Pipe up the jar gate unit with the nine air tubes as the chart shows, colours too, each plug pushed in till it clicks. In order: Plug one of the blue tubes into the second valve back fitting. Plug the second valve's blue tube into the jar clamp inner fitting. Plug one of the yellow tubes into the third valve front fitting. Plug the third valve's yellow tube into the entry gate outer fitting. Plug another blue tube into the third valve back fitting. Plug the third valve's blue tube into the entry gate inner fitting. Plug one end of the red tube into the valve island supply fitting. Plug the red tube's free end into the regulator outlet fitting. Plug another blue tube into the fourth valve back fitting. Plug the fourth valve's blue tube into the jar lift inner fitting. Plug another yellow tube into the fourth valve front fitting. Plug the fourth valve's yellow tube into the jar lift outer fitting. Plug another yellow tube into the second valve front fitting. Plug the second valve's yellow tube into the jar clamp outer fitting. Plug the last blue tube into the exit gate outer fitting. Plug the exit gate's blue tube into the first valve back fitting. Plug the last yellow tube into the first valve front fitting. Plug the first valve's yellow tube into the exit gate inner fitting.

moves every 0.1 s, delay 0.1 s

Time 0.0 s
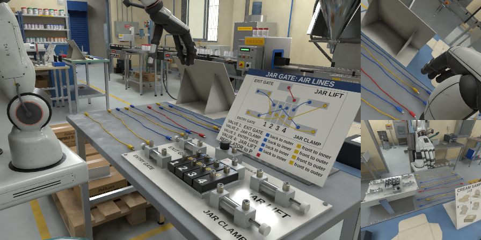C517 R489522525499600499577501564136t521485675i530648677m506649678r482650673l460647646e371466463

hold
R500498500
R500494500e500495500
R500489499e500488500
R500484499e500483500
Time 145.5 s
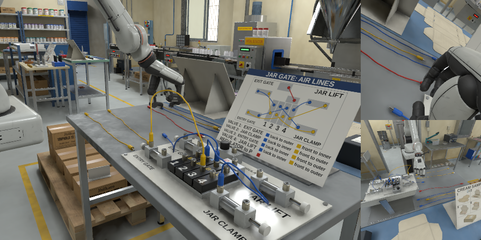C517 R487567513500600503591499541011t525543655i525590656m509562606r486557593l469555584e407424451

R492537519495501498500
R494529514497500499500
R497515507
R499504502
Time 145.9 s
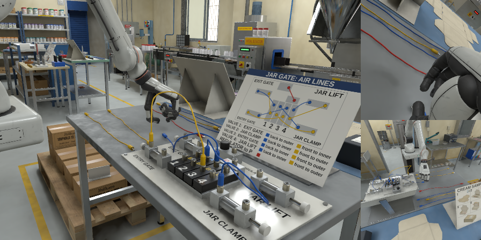C517 R483584521502600495592500538011t525543655i525590656m509562606r486557593l469555584e413433465

hold
hold
hold
hold
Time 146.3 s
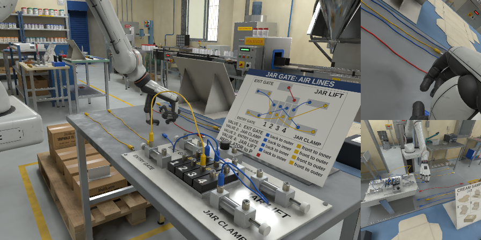C517 R483585521502600495592500539011t525543655i525590656m509562606r486557593l469555584e413434466

R500500498
hold
R500499498
hold
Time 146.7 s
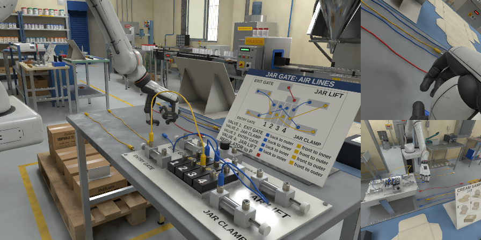C517 R483585521502600495592500539011t525543655i525590656m509562606r486557593l469555584e413434466

R500499499
hold
R502503492
R507511476499499500500
R509517469
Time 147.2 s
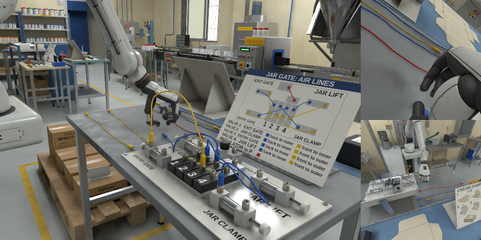C517 R484586519502600495592500539011t525543655i525590656m509562606r486557593l469555584e414434466

R506516479
R502512491500500500500
R500509496
R500506498
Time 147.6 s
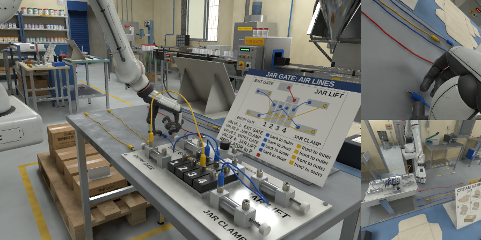C517 R486593511502600494592501540011t525543655i525590656m509562606r486557593l469555584e419437464

hold
hold
hold
Rt500504500i501495500
hold
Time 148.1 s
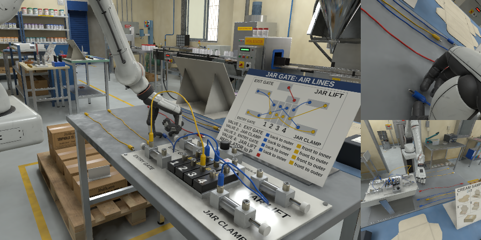C517 R487594511502600494592501540011t525543655i525590656m509562606r486557593l469555584e420438465

Ri500495500
Rt500503500i500495500
Ri500495500
Rt500503500i501495500
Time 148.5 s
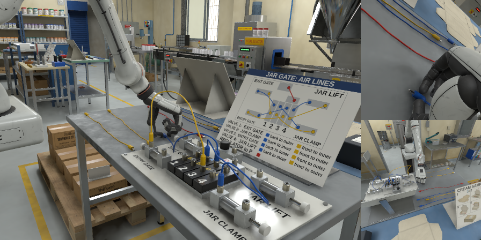C517 R486594511502600494592501540003t525548655i525583657m509562606r486557593l469555584e420438465

Rt500504500i501495500
Rt500504500i501495500
Rt500501499i500498499m500500499
R499499499t500504497i500495496m500500496r500501497l501500498
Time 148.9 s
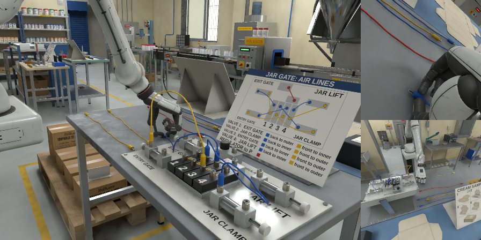C517 R487594511502600494592500540000t525550656i526579658m509562606r486557593l469555584e420438465

Rt501508495i501492494m500499495r500500496l501501496
Rt501509495m500500495r500500496
Rt501510496i502491496m500500495r500500496l501501496
Rm500500495r500500496l501501497
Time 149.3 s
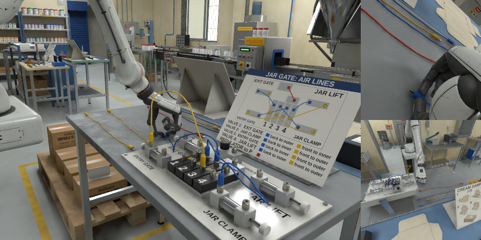C517 R486594511502600494592501540000t525551654i526579656m509562600r486557589l470556581e420438465

Rm500500496r500501496l501501497
Rm500500496r500501496l500501497
Rt501509496m500500496r500501496l500501497
R500497501m500500496r500501496l500501497
